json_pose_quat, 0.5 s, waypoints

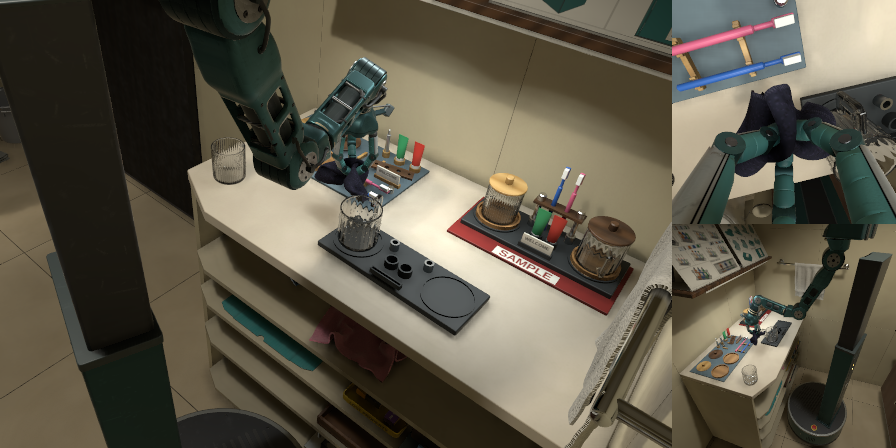R 467 227 124, -3 -10 -99, -41 -91 10, 5, tips 0 -6 153, 11 7 152, -11 7 152. Base. Camera -155 -635 821, 44 64 -63, 86 -51 8
{"arm": {"position": [0.467, 0.227, 0.124], "rotation": [0.050, 0.977, -0.208, -0.002], "gripper": 0.005, "thumb": [0.000, -0.006, 0.153], "index": [0.011, 0.007, 0.152], "middle": [-0.011, 0.007, 0.152]}, "base": [0.000, 0.000, 0.000]}

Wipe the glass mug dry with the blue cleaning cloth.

{"arm": {"position": [0.467, 0.183, 0.093], "rotation": [0.214, 0.943, -0.205, 0.154], "gripper": 0.037, "thumb": [0.000, 0.026, 0.129], "index": [-0.023, -0.014, 0.120], "middle": [0.025, -0.014, 0.120]}}
